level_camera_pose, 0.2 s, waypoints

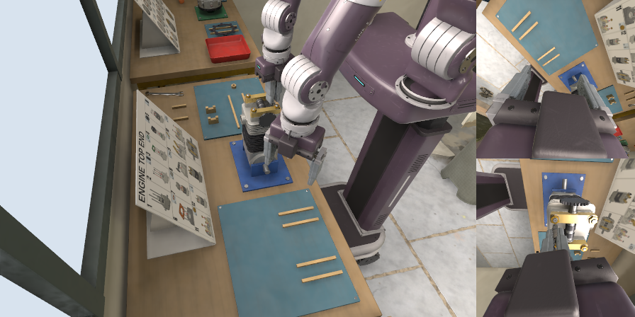R 87 519 690, 0 100 -1, -91 0 -41, 9. L 104 505 418, 0 100 0, -83 0 56, 94. Base. Camera 787, -2 75 66, 100 2 0
R522630423500600499409500459009 L526626355500600500417500556094 B500500500

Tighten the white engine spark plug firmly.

R522630423501600500400501506000
